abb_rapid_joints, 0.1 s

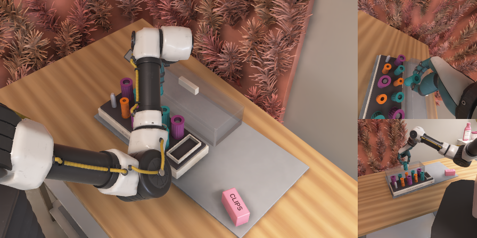R joints 18 39 98 51 -79 -16, 507 -390 1008, 0 1 -100, 92 39 0, 23, tips 16 27 124, 25 65 126, 6 64 125, -10 43 56, -22 42 51. Torso joints 453. Base. Camera -393 -491 1875, 66 3 -75, 5 -100 1
MoveAbsJ [18.5,38.8,98.0,51.3,-79.2,-15.8], vmax, fine, tool0;
g_MoveTo 22.6;
Set_thumb [15.8,26.9,124.2];
Set_index [24.5,64.9,125.6];
Set_middle [6.2,64.1,125.0];
Set_ring [-10.4,42.7,55.9];
Set_little [-22.0,42.1,50.7];
Set_torso [452.7];
Set_base [0.0,0.0,0.0];

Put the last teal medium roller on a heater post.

MoveAbsJ [20.0,28.7,101.9,40.5,-84.5,-12.7], vmax, fine, tool0;
g_MoveTo 7.8;
Set_thumb [17.5,46.9,118.2];
Set_index [22.4,54.7,122.7];
Set_middle [5.9,55.4,121.3];
Set_ring [-10.2,42.4,56.2];
Set_little [-21.3,41.2,51.4];
Set_base [0.2,0.1,0.0];
